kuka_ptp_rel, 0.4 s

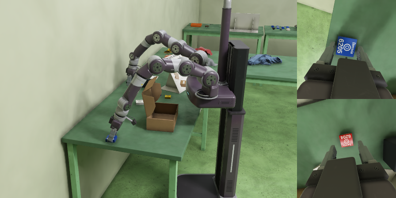R joints 32 68 -11 78 5 35 -18, 536 -472 87, 17 -5 -98, -31 -95 0, 65. L joints 12 63 7 77 31 15 -52, 606 274 26, 35 -6 -94, -19 -98 -1, 66. Torso joints 733. Base. Camera 403 1998 965, 0 -93 -38, -100 0 0

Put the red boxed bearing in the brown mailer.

L: PTP_REL {A1 -0.06, A2 0.19, A3 -0.28, A4 -0.02, A5 -0.83, A6 0.16, A7 0.87}
L: GRIP(61.5)
